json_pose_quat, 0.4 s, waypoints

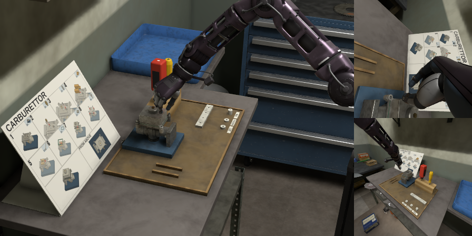R 97 -681 1081, -15 -24 -96, 89 -45 -2, 7, tips 12 26 105, 13 53 106, 6 37 62, -9 34 56, -18 33 50. Base. Camera 1494 -35 2002, -78 -34 -53, -40 91 1
{"arm": {"position": [0.097, -0.681, 1.081], "rotation": [0.065, 0.841, 0.521, -0.128], "gripper": 0.007, "thumb": [0.012, 0.026, 0.105], "index": [0.013, 0.053, 0.106], "middle": [0.006, 0.037, 0.062], "ring": [-0.009, 0.034, 0.056], "little": [-0.018, 0.033, 0.050]}, "base": [0.000, 0.000, 0.000]}

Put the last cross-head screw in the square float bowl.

{"arm": {"position": [0.097, -0.681, 1.084], "rotation": [0.070, 0.695, 0.713, -0.064], "thumb": [0.012, 0.025, 0.105], "index": [0.012, 0.053, 0.106], "ring": [-0.008, 0.034, 0.055], "little": [-0.017, 0.032, 0.050]}}
